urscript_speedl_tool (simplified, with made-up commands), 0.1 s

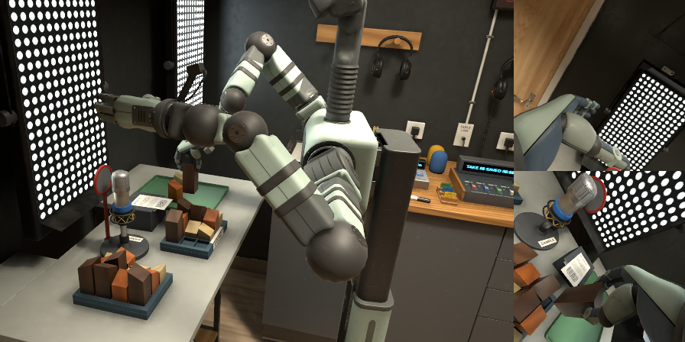R -173 498 1195, 5 98 22, -97 0 23, 33, tips 12 16 105, 20 61 105, 5 62 105, -8 36 47. L -224 195 776, -36 9 93, 93 4 36, 81, tips 13 10 103, 18 -89 104, 3 -89 105, -11 -90 102. Base. Camera 710, 3 38 92, 100 -7 0

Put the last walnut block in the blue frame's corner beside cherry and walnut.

right: speedl(in_tool([0.023, -0.006, 0.091, 0.03, 0.05, 0.14]), a=5)
right: rq_move(198)
right: set_thumb([0.000, 0.000, 0.000])
right: set_index([0.000, 0.000, 0.000])
right: set_middle([0.000, 0.000, 0.000])
right: set_ring([0.000, 0.000, 0.000])
left: speedl(in_tool([0.000, 0.000, 0.000, 0.00, 0.00, 0.00]), a=5)
left: rq_move(0)
left: set_thumb([0.000, 0.000, 0.000])
left: set_index([0.000, 0.000, 0.000])
left: set_middle([0.000, 0.000, 0.000])
left: set_ring([0.000, 0.000, 0.000])
set_base([0.000, 0.000, 0.00])
